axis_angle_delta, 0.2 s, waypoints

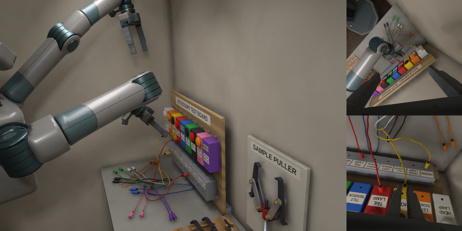R 742 -1 1081, 61 -22 -76, 34 94 0, 13. L 698 90 1485, 13 -19 -97, 82 57 0, 128. Base. Camera -49 -1100 1572, 59 76 -28, 78 -62 -6

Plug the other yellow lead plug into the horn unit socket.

right position: 0.1 0.0 -0.1; rotation: 0.18 0.85 -0.50 0.3; gripper: 0.0
left position: 0.0 0.0 0.0; rotation: 0.98 -0.16 -0.08 0.1
base: 0.0 0.0 0.0
